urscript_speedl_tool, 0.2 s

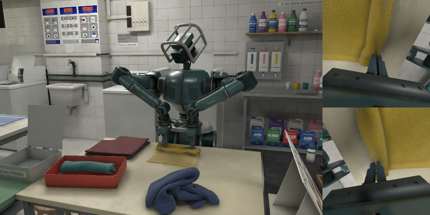R 17 531 1474, 6 99 16, -32 17 -93, 7. L 159 533 1430, 5 99 15, 30 -16 94, 4. Base. Camera 1397, 0 22 98, 100 2 0

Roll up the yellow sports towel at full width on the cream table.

speedl(in_tool([0.001, 0.027, -0.008, 0.46, -0.02, -0.04]), a=5) # right
rq_move(245) # right
speedl(in_tool([0.003, -0.027, -0.010, -0.47, 0.00, 0.00]), a=5) # left
rq_move(255) # left
set_base([0.000, 0.000, 0.00])
